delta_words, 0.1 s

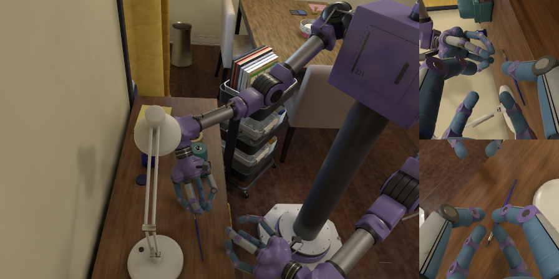R 38 859 589, 34 72 -60, -91 41 -3, 23, tips 0 -22 179, 20 0 178, 0 20 178, -20 0 178. L 149 833 484, -68 22 70, 58 75 33, 60, tips 0 40 179, 40 0 179, 0 -40 179, -40 0 179. Camera 926, 5 68 73, 100 -8 0

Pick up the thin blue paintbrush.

R left 3 down 3 near 19 tipaway 1 cw 9 tipright 2 open 13t500495499i507500501m500507500r493500501 L left 1 up 3 near 2 tipaway 7 ccw 3 tipright 6 close 1t500500500i500500500m500500500r500500500
